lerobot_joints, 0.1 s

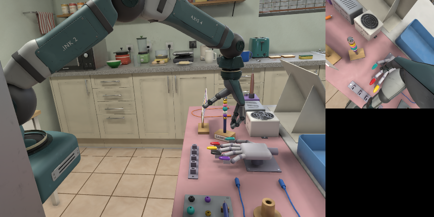R joints 56 50 68 62 36, 423 -473 155, 1 60 -80, -2 -80 -60, 96, tips 15 -12 123, 21 106 124, 4 106 126. Torso joints 650. Base. Camera -358 -402 452, 93 15 -32, 14 -99 -7
{"j1.pos": 55.6, "j2.pos": 49.7, "j3.pos": 68.5, "j4.pos": 61.7, "j5.pos": 35.6, "grip.pos": 100, "thumb_x.pos": 15.1, "thumb_y.pos": -12.2, "thumb_z.pos": 122.9, "index_x.pos": 20.9, "index_y.pos": 105.6, "index_z.pos": 124.2, "middle_x.pos": 4.4, "middle_y.pos": 106.0, "middle_z.pos": 125.6, "t1.pos": 649.7, "forward.pos": 0.0, "left.pos": 0.0, "turn_left.pos": 0.0}

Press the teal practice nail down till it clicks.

{"j1.pos": 58.5, "j2.pos": 41.0, "j3.pos": 80.8, "j4.pos": 58.3, "j5.pos": 32.7, "grip.pos": 100, "thumb_x.pos": 15.2, "thumb_y.pos": -12.5, "thumb_z.pos": 123.4, "index_x.pos": 20.8, "index_y.pos": 105.5, "index_z.pos": 124.4, "middle_x.pos": 4.4, "middle_y.pos": 106.3, "middle_z.pos": 125.5, "t1.pos": 649.6, "forward.pos": 0.0, "left.pos": 0.0, "turn_left.pos": 0.0}
